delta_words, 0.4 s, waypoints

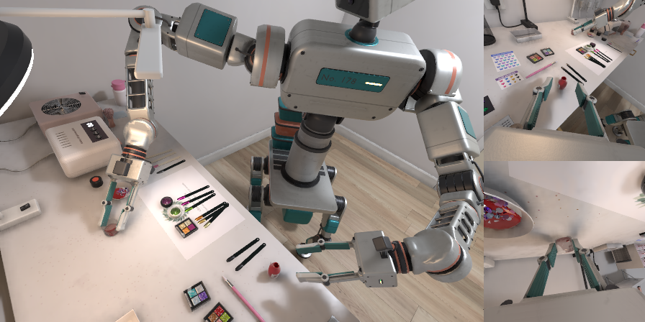R -286 606 389, -16 61 -77, 98 0 -20, 39. L 211 546 273, -86 50 13, 15 0 99, 56. Camera 633, 7 66 74, 99 -11 0

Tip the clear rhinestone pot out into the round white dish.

R tipaway 0 open 27
